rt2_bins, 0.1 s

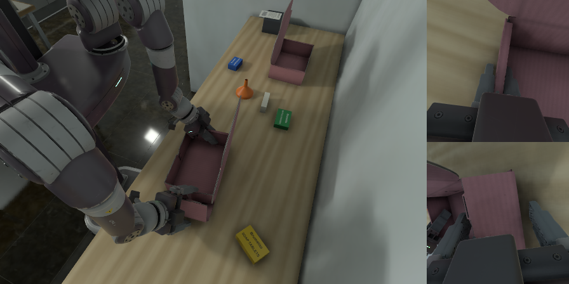R 427 -162 54, 38 57 -73, -1 -78 -62, 92. L 430 114 28, 62 5 -78, 0 -100 -7, 15. Base. Camera 560 -401 714, -15 58 -80, 97 26 0

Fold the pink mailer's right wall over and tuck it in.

0 128 131 135 131 128 129 6 128 128 128 128 128 128 230 128 128 128
